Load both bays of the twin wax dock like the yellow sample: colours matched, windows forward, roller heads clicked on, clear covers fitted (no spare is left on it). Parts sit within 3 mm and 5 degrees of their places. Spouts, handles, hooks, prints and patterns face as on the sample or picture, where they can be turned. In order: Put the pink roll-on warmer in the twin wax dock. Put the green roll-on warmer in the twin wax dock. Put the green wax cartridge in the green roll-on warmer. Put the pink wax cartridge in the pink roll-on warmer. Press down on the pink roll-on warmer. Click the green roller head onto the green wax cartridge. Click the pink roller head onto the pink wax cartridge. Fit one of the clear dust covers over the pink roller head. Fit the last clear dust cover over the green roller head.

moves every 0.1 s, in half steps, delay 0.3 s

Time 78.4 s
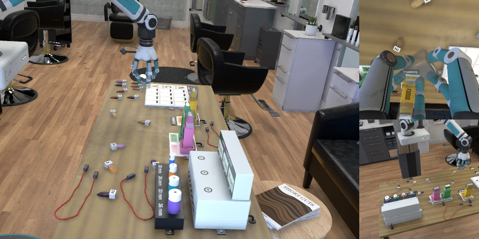C524 R473628640500600500578500563032t500473647i534489646m512519645r488519646l467489646e404515583

R569476422500526500500m496481491r506480489l522506490
R568478424500526500500
R568478424500526500500
R569478422498524500500
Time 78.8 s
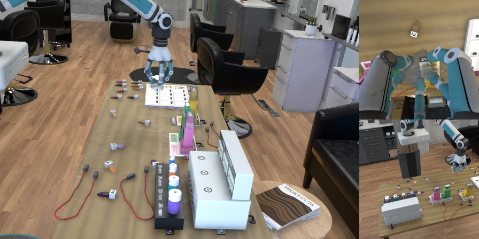C524 R488623623499600500588501547032t500473647i534489646m512519645r489519646l467489646e410516575

R569480422498524500500t500518491i476507489m497482491r505479489
R568486424500526500500
R563494429500526500500
R555502437500526500500i476508489r504479490
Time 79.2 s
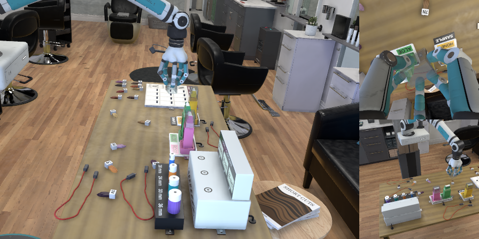C524 R504619606499600499596502529032t500473647i534488646m512519645r488519646l467489646e417521567

R538510454500522500500
R519516472500516498500m498482492
R507514487499510498500
hold
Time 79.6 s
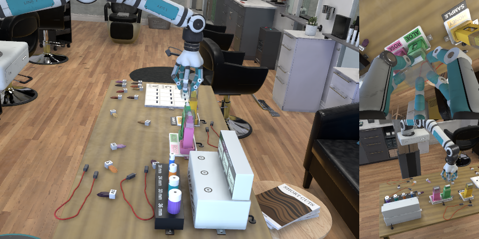C524 R516620593498600500599502510032t500473647i533489646m512519645r488519646l467489646e424531561

hold
R499498498m499481492r503479490l523505490
hold
R497498497
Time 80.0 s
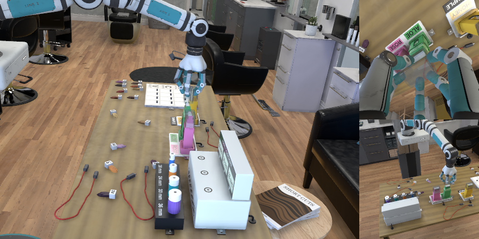C524 R518622592498600499600502506032t500473647i533489646m512519645r488519646l467489646e424533561

hold
hold
hold
R499506496502500500500m500482493r502480491
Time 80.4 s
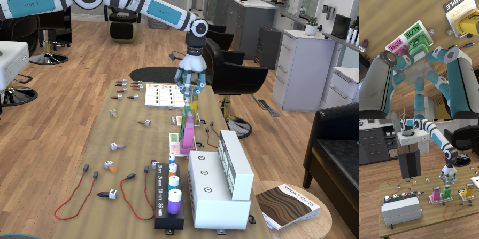C524 R518622592499600499600501506032t500473647i534489646m513519646r488518646l467489646e424533561

R501516496
R501526496
R499530498
R497530497
R497528497
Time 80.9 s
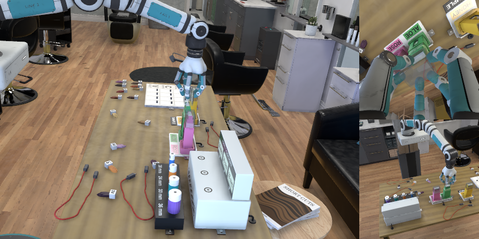C524 R518626592498600500600502506032t500473647i534489646m513519646r488518646l467489646e425536561

R499524498
R499522498
R497520497i475507488r501479490l523506489
R497518497
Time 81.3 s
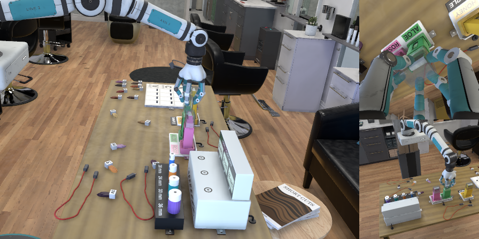C524 R518633592498600500600502506032t500473647i534489646m513519646r488518646l467489646e426540561

R497520497
R499522498i477507490r501480491
hold
hold
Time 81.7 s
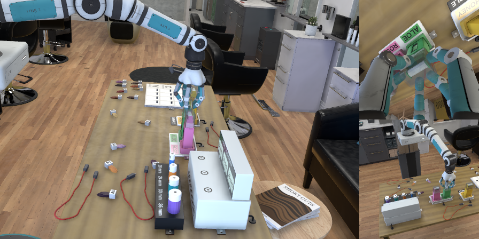C524 R518637592498600500600502506032t500473647i533488646m513519646r488518646l467489646e427542561

R497510497
hold
hold
R497506497
R497502497t500514493i482505493m497489495r504487494l518504493
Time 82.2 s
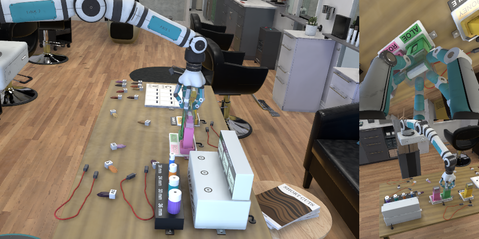C524 R518637592498600500600502506032t500472647i533488646m512519646r488518646l467488646e427543561

R497500497t500505498i494502498m500495498r500495498l506501498
Rt500499500i500500501m501500500r499500500l500500501
R497498497i501500500m501500500r499500500l499500500
Rm501500500r499500500
R497498497t500500499i500500499m501501500r499501500l500500499
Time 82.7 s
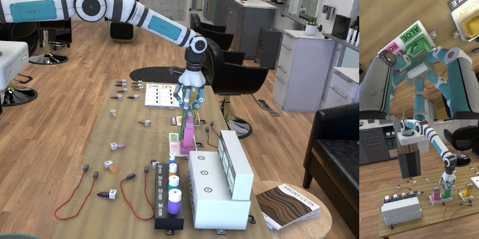C524 R518637592498600500600502506034t500471647i534488646m512519646r488519646l466488646e427543561

R497494497t500498500i502499500m503502500r498502500l498499500
R497484497t500492500i506498500m507508500r493507500l493498500
R499472498t500488500i510497500m511512500r489513500l490497500
R499454498i510497500m509512501r490513500l490498500
R495438497i505499500r494509500l495499500
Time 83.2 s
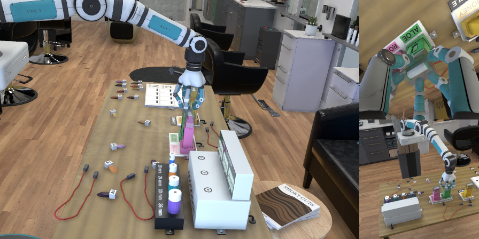C524 R518637592498600500600502506039t500469647i536487646m514521646r486521646l464487646e426541561

R485426494r497504500l499500500
R476424490i499501500
R470434488i498501500l502501500
R470450488i497501500l503501500
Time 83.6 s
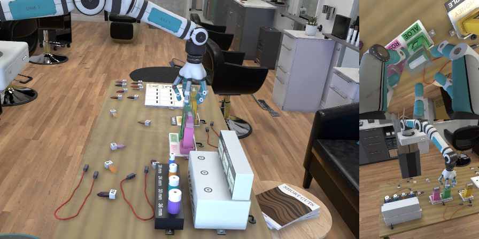C524 R518626592498600500600502506067t500458647i546485647m524533647r476533646l455485646e424533561

R477468492i497501500l503501500
R485482494i497501500l503501500
R493492496i497501500l503501500
hold
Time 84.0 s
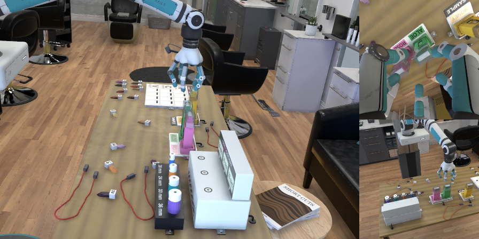C524 R512613590499600500600501506068t500458647i544486647m524534647r475534646l457486646e419520559

hold
hold
hold
hold
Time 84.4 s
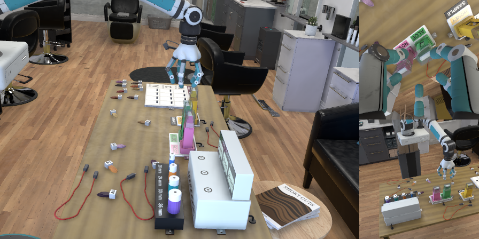C524 R511612590498600500600502506068t500458647i541487647m524534647r475534646l460487646e419519559

hold
hold
hold
hold
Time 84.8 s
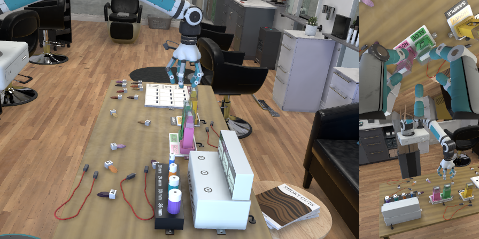C524 R511612590498600500600502506068t500458647i540487646m524534647r475534646l460487646e419519559

hold
hold
hold
hold
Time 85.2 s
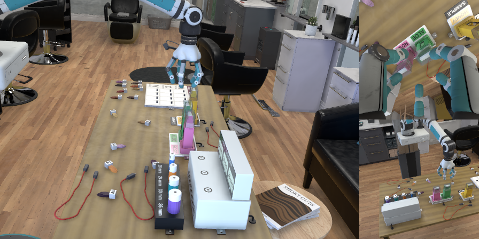C524 R511612590498600500600502506068t500458647i540487646m524534647r475534646l460487646e419519559

done
